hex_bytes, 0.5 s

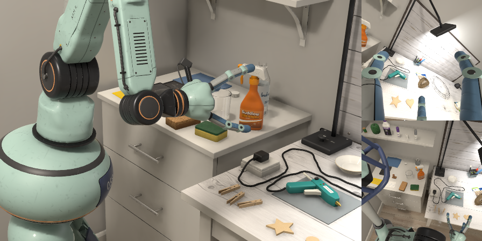R 141 515 1301, 85 7 52, 53 -10 -84, 142, tips 0 -82 147, 71 41 147, -71 41 147. Camera 870, 1 41 91, 100 -2 0

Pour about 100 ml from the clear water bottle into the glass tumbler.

7A57AF8A0862793861000800800800800800800800800800
